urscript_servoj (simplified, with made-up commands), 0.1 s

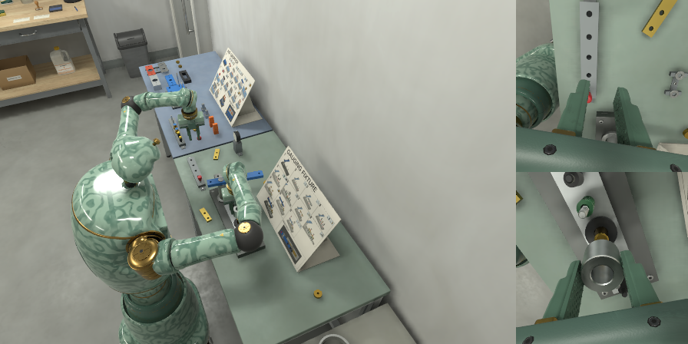R joints 113 21 -96 106 -111 104 -29, 437 -46 136, 0 -1 -100, 98 -18 0, 39. L joints 131 79 -101 119 154 -131 -10, 385 378 212, 0 -1 -100, 98 -18 0, 27. Torso joints 281. Base. Camera 182 -898 1252, 26 65 -71, 92 -39 -2
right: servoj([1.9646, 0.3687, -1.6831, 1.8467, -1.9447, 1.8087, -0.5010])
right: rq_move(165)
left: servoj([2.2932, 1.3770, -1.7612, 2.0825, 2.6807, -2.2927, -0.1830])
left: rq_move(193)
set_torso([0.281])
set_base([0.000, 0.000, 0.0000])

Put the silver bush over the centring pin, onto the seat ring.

right: servoj([1.9233, 0.3532, -1.6979, 1.8449, -1.9752, 1.7702, -0.4676])
right: rq_move(189)
left: servoj([2.2940, 1.3801, -1.7607, 2.0841, 2.6818, -2.2931, -0.1835])
set_base([0.000, 0.000, -0.0002])
